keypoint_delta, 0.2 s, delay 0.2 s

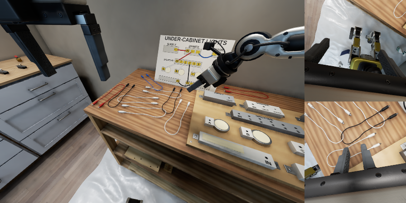R 170 237 363, -40 83 38, 69 0 72, 26. L -149 84 186, 0 100 0, 99 0 -15, 110. Base. Head 8 41. Camera 398, 0 66 75, 100 0 0

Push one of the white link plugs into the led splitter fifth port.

R488535490523485564544485534 L500500500 B500500500
